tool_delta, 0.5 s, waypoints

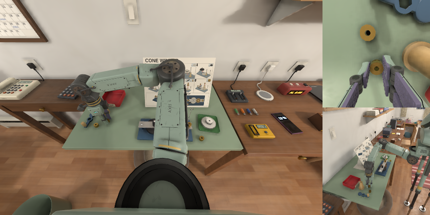R -320 519 359, 0 100 0, -25 0 97, 22. Base. Head 1 49. Camera 543, 0 75 66, 100 0 0

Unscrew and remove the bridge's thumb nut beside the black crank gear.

R500500500500500500511 E500500
